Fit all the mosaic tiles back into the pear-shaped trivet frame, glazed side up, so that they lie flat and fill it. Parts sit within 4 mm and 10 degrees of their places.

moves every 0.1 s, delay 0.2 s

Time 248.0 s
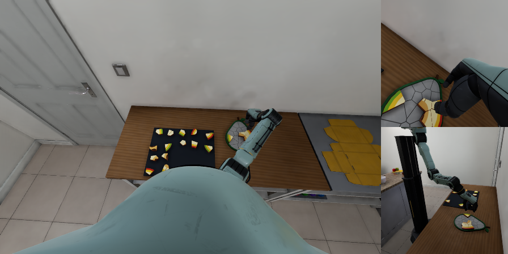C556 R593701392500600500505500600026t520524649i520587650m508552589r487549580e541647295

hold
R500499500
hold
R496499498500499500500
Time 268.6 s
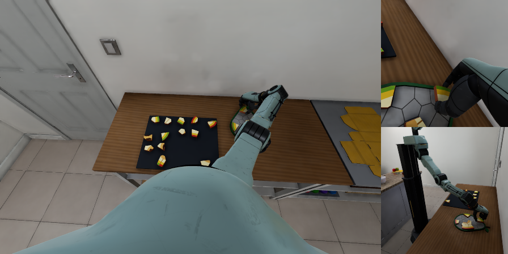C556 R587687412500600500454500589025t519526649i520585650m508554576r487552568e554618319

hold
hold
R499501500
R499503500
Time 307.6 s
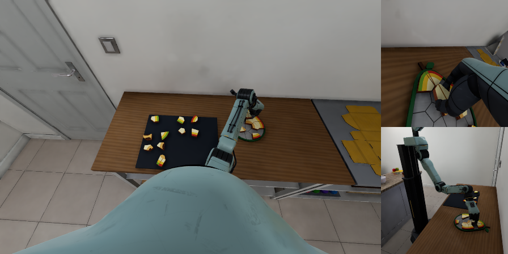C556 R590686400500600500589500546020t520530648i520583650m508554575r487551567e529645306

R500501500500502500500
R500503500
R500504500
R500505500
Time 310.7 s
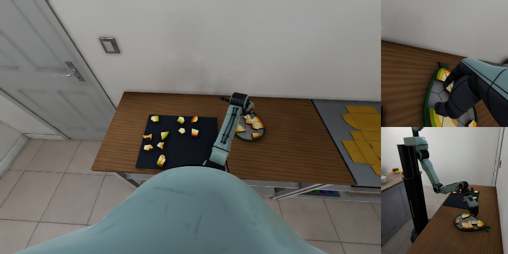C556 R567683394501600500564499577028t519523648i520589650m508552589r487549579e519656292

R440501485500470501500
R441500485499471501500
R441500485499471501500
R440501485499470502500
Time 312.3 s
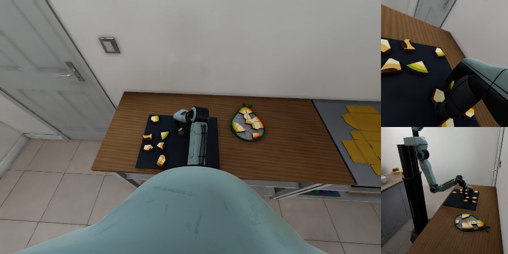C556 R486686373501600500435500576028t519523648i520589650m508552589r487549579e504664275

R500504500
R500508500
R500510500
R500509500
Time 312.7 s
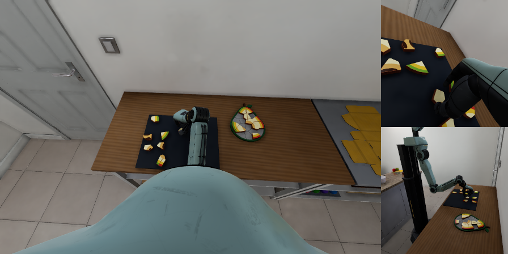C556 R486687373500600500435500576028t519523648i520589650m508552589r487549579e504664274

R500508499
R500505500
R500502500
hold
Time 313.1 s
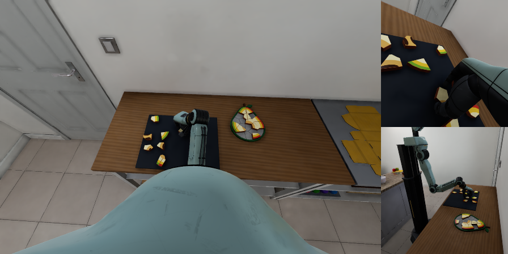C556 R486691373500600500435500576028t519523648i520589650m508552589r487549579e504665273

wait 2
Rt500503500i499496500
Rt500505500i500495500
Ri500494500
Rt500504500i501494500
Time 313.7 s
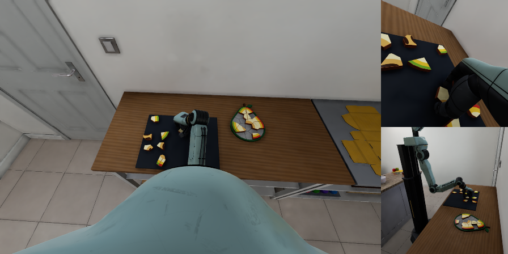C556 R486691373500600500436500576026t519525648i520587650m508552589r487549579e504665273

Rt500503500i501494500
Rt500503500i500497500
Ri500496499
Rt501507499i501492498m500500497r500500497
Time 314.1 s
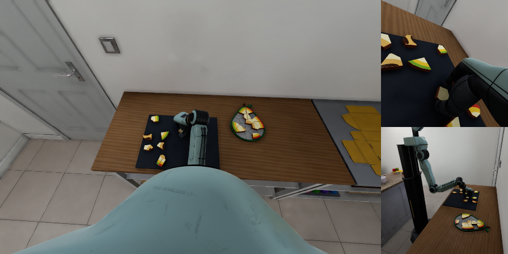C556 R486691373500600500436500576020t519528649i520582651m508552589r487549579e504665273

Rt501511498i502488497m500500496
Ri501489497r500500496
R500499500t501513497i501488497m500500496r500500497
R500496500m500500496r500500497
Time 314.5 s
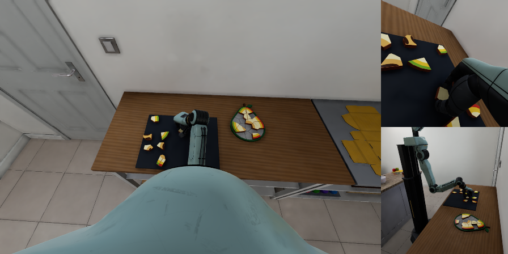C556 R486691373500600500436500576018t520529649i521581650m508552586r487549577e504665273

R500491500m500500496r500500497
R501486501t501513497i502487497m500500496r500501497
R508485502500501500500m500500496r500501497
R517487503500503500500m500500496r500501497
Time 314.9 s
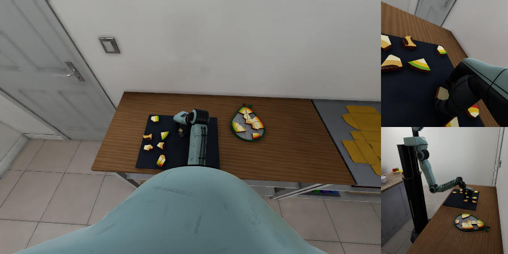C556 R486688373500600500436500576018t520529649i520580650m508552581r487549573e504664274

R529490506500506500500m500501497r500501497
R540494509500508500500
R550497511500510500500
R557499513500511500500m500501499r500501499
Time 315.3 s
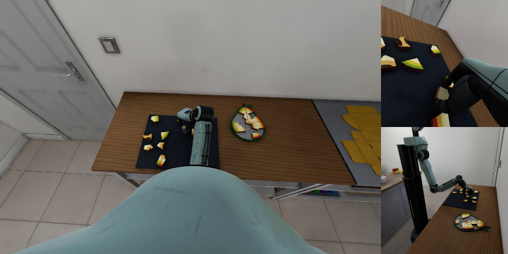C556 R496683375500600500441500580018t520530648i520581650m508553577r487550569e507663278

R561500513500512500500
R562500513500512499500
R561500513500512499500
R561500514500512499500
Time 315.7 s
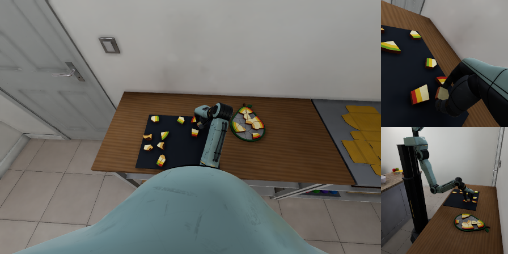C556 R521683380499600500455499589019t520530648i520581650m508554576r487551568e515661283

R561500514500512499500
R562500513500512499500
R561500513500512499500
R561501514500512499500
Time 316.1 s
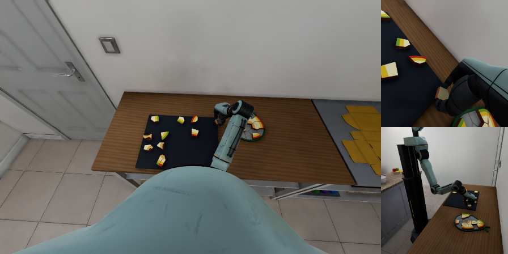C556 R548683387499600500472500596019t520530648i520581650m508554575r487551568e525656290

R556502512500511499500
R545504510501509499500
R532506508501507498500
R520508505500505498500
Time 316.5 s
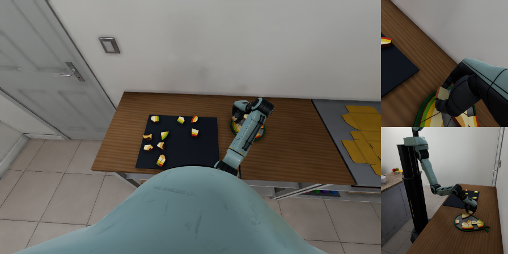C556 R573683392499600499488501599019t520530648i520581650m508554575r487551568e536649296

R510507503
hold
hold
hold
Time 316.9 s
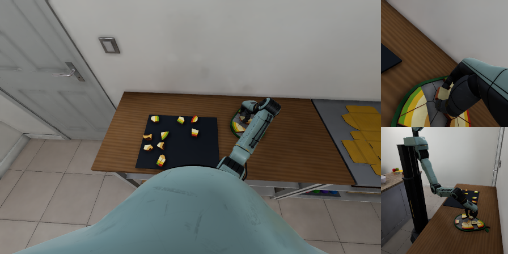C556 R582687394500600499494501600019t520530648i520581650m508554575r487551568e538648297

hold
R500500500
R500500500
R499500500
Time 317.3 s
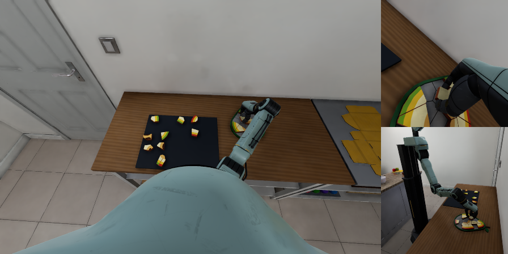C556 R581686394500600500494500600019t520530648i520581650m508554575r487551568e538648297

hold
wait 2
R500502500500501500500
R500504500
R501506501
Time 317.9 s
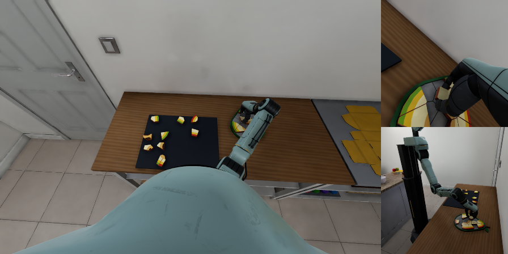C556 R581687394500600500495500600019t520530648i520581650m508554575r487551568e538648297

R502507501
R502507501
R501506500
R500504500
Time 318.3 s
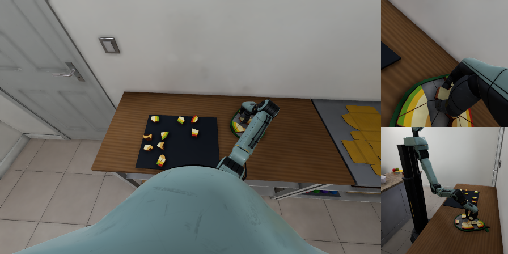C556 R582690395500600500495500600019t520530648i520581650m508554575r487551568e538648297

R500502500
hold
hold
R501500500t501510498i501490498
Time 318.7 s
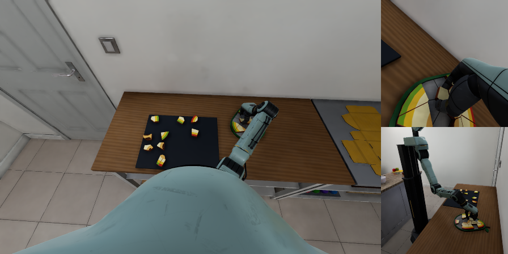C556 R582691395500600500495500600019t520530648i520581650m508554575r487551568e538648297

R502500500t500503499i500497499
Rt500499500i500501500
hold
Rt500499500
R500499500i500501500
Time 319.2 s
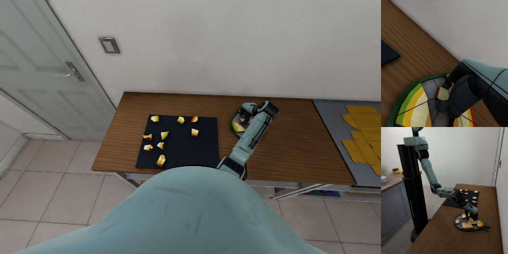C556 R582691395500600500495500600021t519528649i520582650m508554575r487551568e538648297

R500497500t500497500i499503500
R500493500t500495500i499506500m500499504r500499503
R499489500t500496500m500498508r500497507
R496485499t500498500i500503500m500498509r500497508
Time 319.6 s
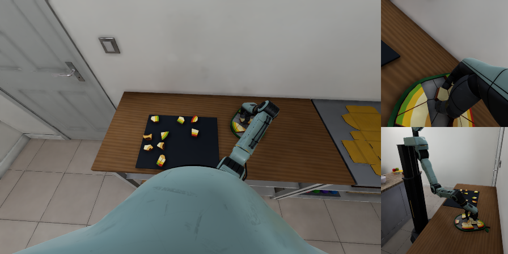C556 R582690395500600500495500600025t519525649i519586650m508554576r487551568e538648297

R489485496500497500500m500500508r500499507
R480488493500494500500m500500506r500500505
R467493489500491501500m500500503
R457496485500489501500m500500502r500500502
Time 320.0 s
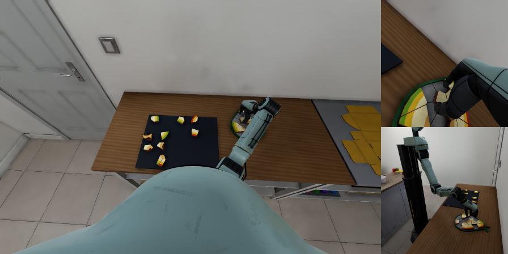C556 R578684393501600500491500600028t519523648i519589650m508552587r487549578e536649296

R450499482499486500500
R445500481499485500500
R443500480500484501500
R443501480500484501500
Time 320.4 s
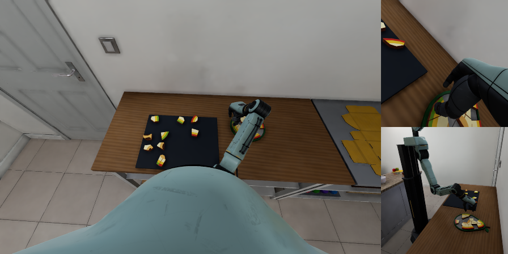C556 R557683385501600500471500596028t519523648i520589650m508552589r487549579e527656289

R443501480499484501500
R443500480499484501500
R442500480499484501500
R443501479499484501500
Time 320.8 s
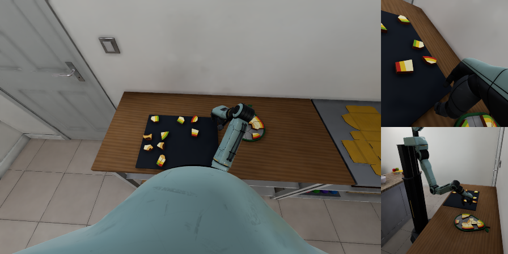C556 R532682376501600501450500586028t519523648i520589650m508552589r487549579e518661282

R443501480499484501500
R443500480499484501500
R443500480499484501500
R442501480500484501500
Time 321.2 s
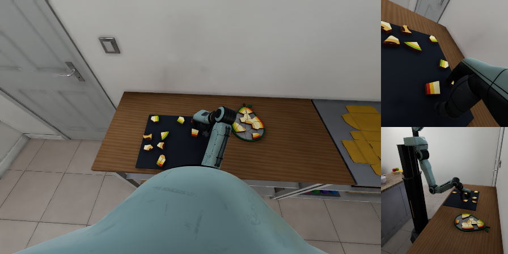C556 R507682367501600500431501572028t519523648i520589650m508552589r487549579e510664275

R442501480500484501500
R443500480499484501500
R443500480499484501500
R444502481500485502500
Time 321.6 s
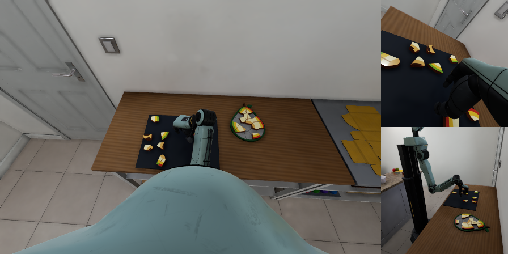C556 R483683358501600500415501553028t519523648i520589650m508552589r487549579e504665271

R452504483500487502500
R462504487500490501500
R475506492499493501500
R485507495499496501500
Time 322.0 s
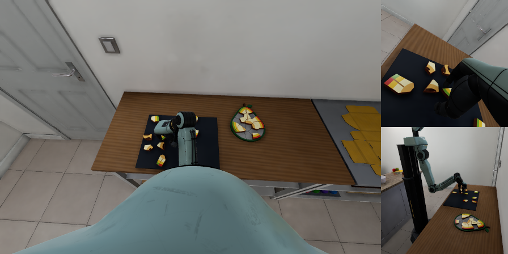C556 R460684350501600500406501535028t519523648i520589650m508552589r487549579e500666268

R493505498500498501500
hold
R500500500
hold
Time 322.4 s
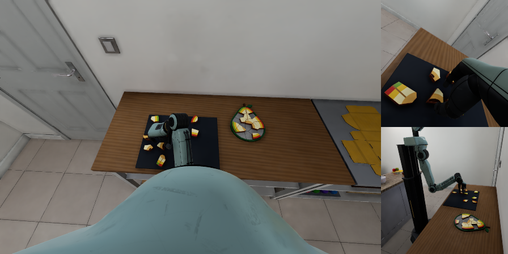C556 R458686349500600500405500532028t519523648i520589650m508552589r487549579e499666268

hold
R500504500
R500508500
R500509500
R500509500
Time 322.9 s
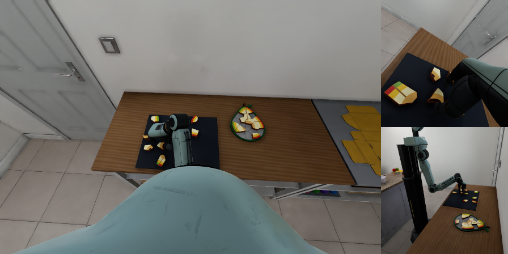C556 R458687349500600500405500532028t519523648i520589650m508552589r487549579e499666267

R500508500
R500505500
R500502500
R500501500
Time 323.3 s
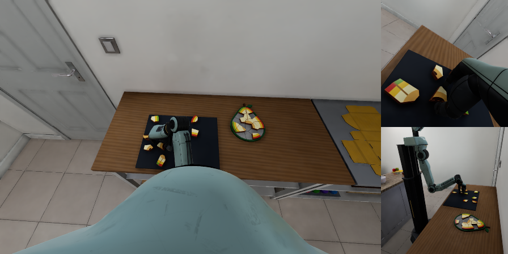C556 R458691349500600500405500532028t519523648i520589650m508552589r487549579e499666266

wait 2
Rt500502500i500498500
Rt500505500i500494500
hold
Rt500504500i500494500
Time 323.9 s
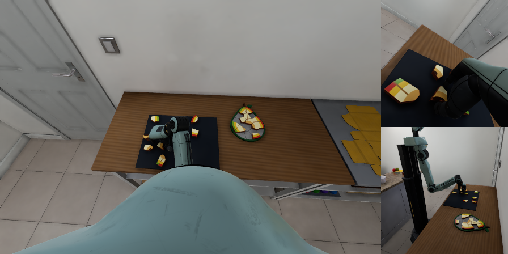C556 R458691349500600500405500532027t519524648i520588650m508552589r487549579e499666265

Rt500504500i501494500
Ri501494500
Rt500501500i500497499
Rt501505499i501494498m500500499r500500499
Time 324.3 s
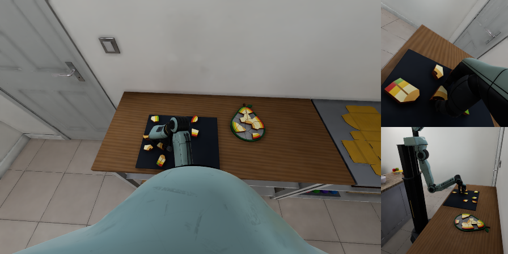C556 R458691349500600500405500532019t519528649i520581651m508552589r487549579e499666265

Rt501510498i501490497m500500496r500500496
Rt501512497i501489497
R500499500t501512498i502489498m500500496r500500496
R500497500m500500496r500500497
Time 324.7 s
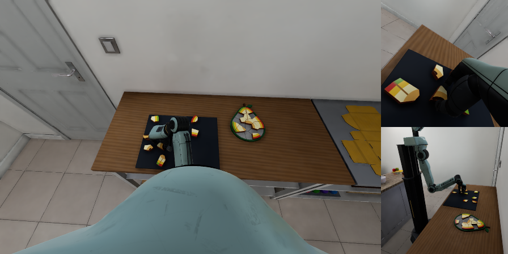C556 R458691349500600500405500532018t520529648i520580650m508552586r487549576e499666265

R500494500i502488497m500500496r500500497
R501489500t501512497m500500496r500501497
R503484501m500500496r500501497
R511485503m500500496r500501497
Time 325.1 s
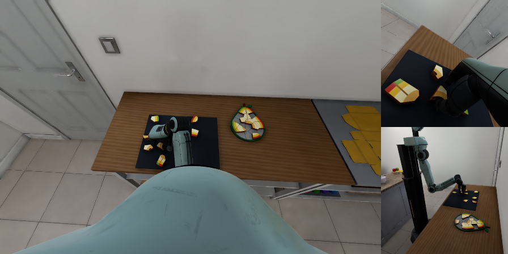C556 R458688349500600500405500532017t520529649i521579650m508552581r487549572e499666266

R520488506500501500500m500501497r500501497
R532492509500502500500
R542496512500503500500
R549499515499503500500m500501499r500501499
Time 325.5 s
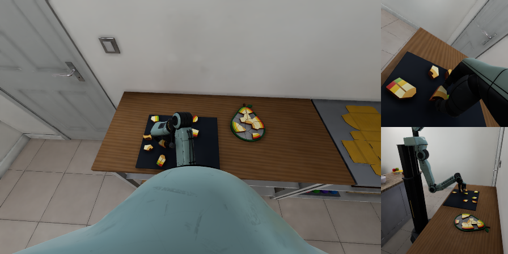C556 R464683351500600501406500533018t520530648i521579650m509553577r487550569e501665270

R554500516499503500500
R556500517500503499500
R556500516500503499500
R556500516500503499500
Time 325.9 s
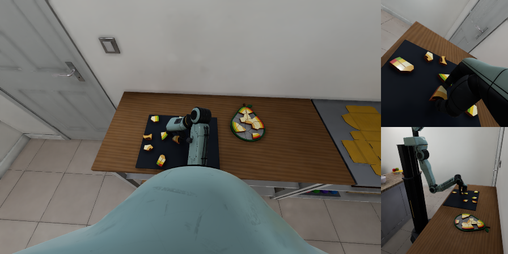C556 R486683358499600500407499538018t520530648i521579650m508554576r487551568e507664276

R556500516500503499500
R556500517500503499500
R556500517500503499500
R556500516500504499500
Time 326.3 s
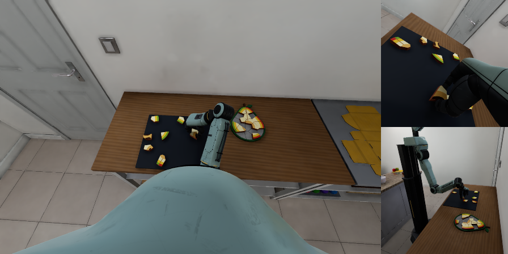C556 R511683365499600500409499542018t520530648i521579650m508554576r487551568e516660284

R556499516500504499500
R556499516500503498500
R556500517500503498500
R556500517500503499500
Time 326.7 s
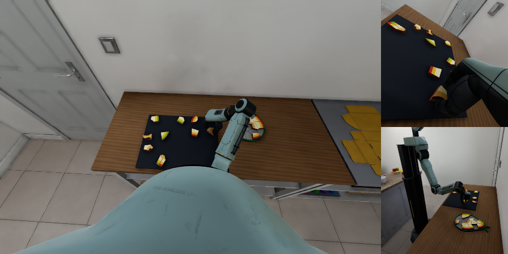C556 R536683372499600500411499546018t520530648i521579650m508554576r487551568e528654293

R555500516500503499500
R554500516501504499500
R552501516501504499500
R546502514
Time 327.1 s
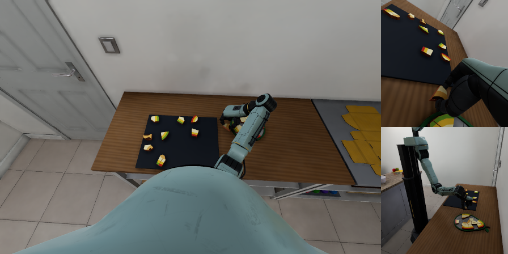C556 R563683380499600500414499551018t520530648i521579650m508554576r487551568e542643302

R536504511500502499500
R525507508
R514508505
R506505502501501499500
